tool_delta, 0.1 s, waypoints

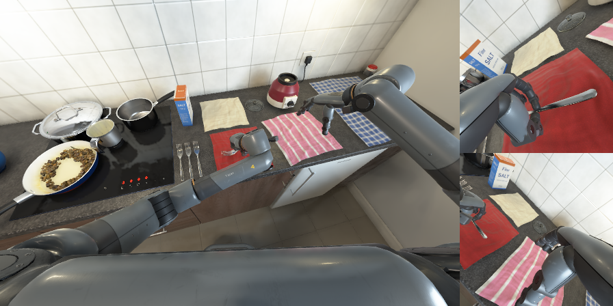R 304 401 423, 0 100 -1, -46 0 89, 96, tips 17 -13 122, 29 106 123, 6 107 125, -18 107 121. L 50 578 416, 0 100 1, 47 1 -88, 0, tips 16 -36 107, 25 -53 109, 6 -44 65, -13 -41 58. Base. Head -2 55. Camera 1520, 0 82 57, 100 0 0

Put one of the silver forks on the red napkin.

R499500500t500500500i500500500m500500500r500500500 L506503505500500493501t501497499i500504498m500500500r500500500 B500500500 E503500
